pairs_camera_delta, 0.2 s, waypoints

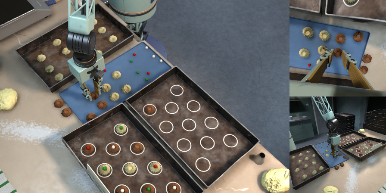R -231 -17 1449, -1 54 84, -74 56 -37, 36. Base. Camera 2111, 1 -54 -84

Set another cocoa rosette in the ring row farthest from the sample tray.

position x=+5 y=-12 z=-20 rotation rx=-0.1 ry=+0.0 rz=+0.0 grip=-2 | base forward=+0 left=+0 turn_left=+0.0
